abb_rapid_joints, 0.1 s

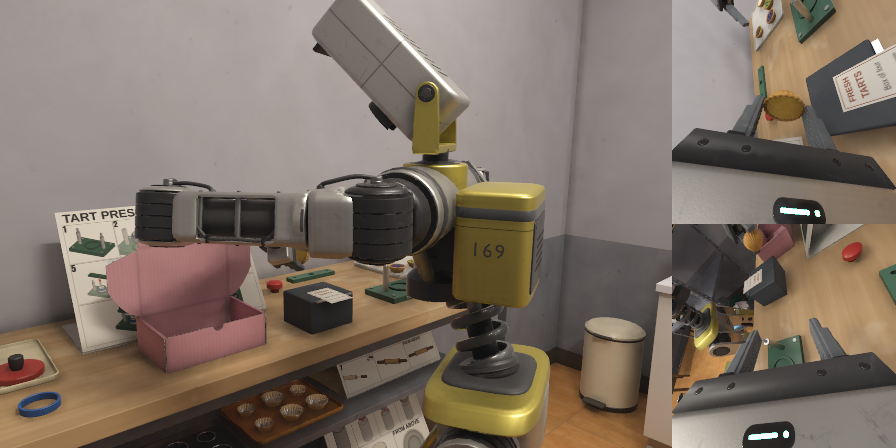R joints 50 85 -55 59 -35 105 -80, 356 -485 162, 8 85 -52, 87 -31 -37, 68. L joints 90 16 -100 100 -93 22 -71, 406 -172 157, 9 -85 -52, -35 46 -81, 54. Torso joints 387. Base. Camera -198 823 434, 45 -88 -18, -89 -45 0
T_ROB_R: MoveAbsJ [50.2,84.5,-55.0,59.2,-35.3,104.6,-80.4], vmax, fine, tool0;
T_ROB_R: g_MoveTo 67.6;
T_ROB_L: MoveAbsJ [89.9,16.0,-100.0,100.5,-93.2,21.6,-71.0], vmax, fine, tool0;
T_ROB_L: g_MoveTo 54.5;
Set_torso [386.8];
Set_base [0.0,0.0,0.0];

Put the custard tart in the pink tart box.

T_ROB_R: MoveAbsJ [56.4,83.6,-52.0,53.4,-53.9,111.4,-89.3], vmax, fine, tool0;
T_ROB_L: MoveAbsJ [96.0,21.0,-102.6,106.0,-94.5,29.4,-74.8], vmax, fine, tool0;
T_ROB_L: g_MoveTo 52.3;
